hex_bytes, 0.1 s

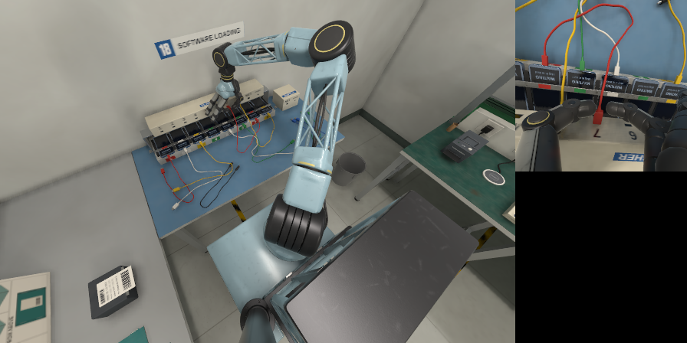R -150 681 832, -4 100 -3, -79 -5 -61, 15, tips 0 -20 158, 30 124 157, 0 18 160, -30 124 157. Base. Camera 1631, 0 85 53, 100 0 0

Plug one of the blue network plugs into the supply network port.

8B17C07AC7FF8027F2E78800800800800800800800800800800800800800800800
